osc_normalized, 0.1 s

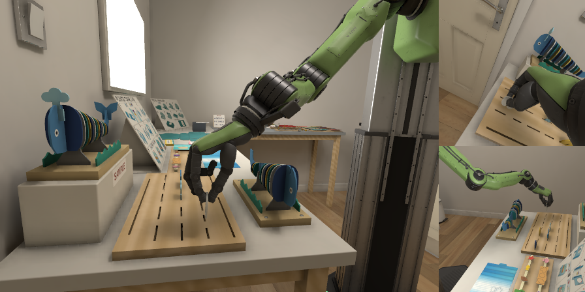R 525 -562 90, 16 -5 -98, 38 -92 11, 0, tips 15 41 124, 21 55 125, 3 54 124, -10 40 66. Base. Camera 904 -457 250, -96 -22 -18, -23 97 3

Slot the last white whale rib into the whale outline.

[0.001, -0.001, 0.056, 0.000, 0.000, 0.000, 1.00, 0.000, 0.000, 0.000, 0.000, 0.000, 0.000, 0.000, 0.000, 0.000, 0.000, 0.000, 0.000, 0.000, 0.000, 0.000]
